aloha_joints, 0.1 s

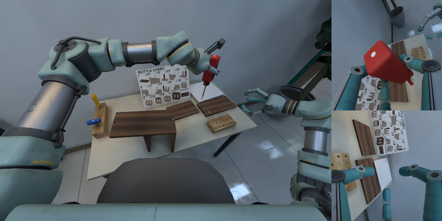R joints 15 44 23 95 -119 93 157, 534 -424 281, 70 59 -39, 69 -42 59, 56, tips 0 -36 137, 31 18 137, -31 18 137. L joints 100 9 -88 95 -137 55 -56, 576 -196 438, 53 -67 -51, -80 -59 -6, 31, tips 0 38 146, 4 -15 141, -12 -13 143. Torso joints 396. Base. Head 0 49. Camera 104 -3 688, 66 0 -76, 0 -100 0
[1.749, 0.150, -1.544, 1.657, -2.388, 0.953, -0.985, 0.22, 0.000, 0.038, 0.146, 0.004, -0.015, 0.141, -0.012, -0.013, 0.143, 0.267, 0.763, 0.402, 1.650, -2.071, 1.627, 2.745, 0.39, 0.000, -0.036, 0.137, 0.031, 0.018, 0.137, -0.031, 0.018, 0.137, 0.396, 0.000, 0.000, 0.000, 0.001, 0.852]

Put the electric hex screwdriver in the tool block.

[1.758, 0.163, -1.585, 1.629, -2.403, 1.036, -0.943, 0.11, 0.000, -0.009, 0.120, 0.005, 0.016, 0.131, 0.002, 0.017, 0.123, 0.267, 0.764, 0.403, 1.649, -2.070, 1.627, 2.745, 0.39, 0.000, -0.036, 0.137, 0.032, 0.019, 0.137, -0.032, 0.019, 0.137, 0.396, 0.000, 0.000, 0.000, 0.002, 0.851]
